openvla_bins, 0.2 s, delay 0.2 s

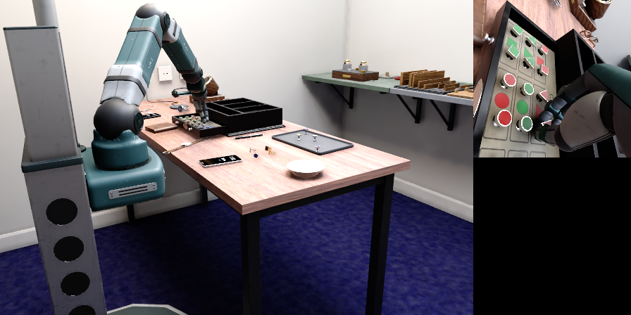R -134 -158 1671, 21 92 33, 1 -34 94, 2, tips 15 38 125, 21 57 125, 4 54 126. Base. Camera 419, -3 -95 -31

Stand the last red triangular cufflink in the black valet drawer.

128 130 129 128 128 128 0 128 126 129 128 129 128 128 129 129 128 128 128
